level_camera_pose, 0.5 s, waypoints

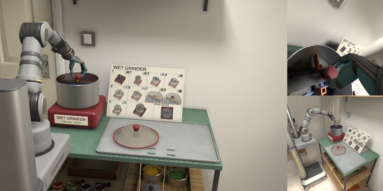R -322 457 1413, -3 100 -1, 81 3 58, 32, tips 13 16 104, 20 62 105, 5 60 105. Base. Camera 1506, 2 37 93, 100 -4 0
R419614603497600499581503558032t500500500i500500500m500500500 B500500500

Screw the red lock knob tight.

R419614604500600500599500486018t504517496i499490498m500494498 B500501500
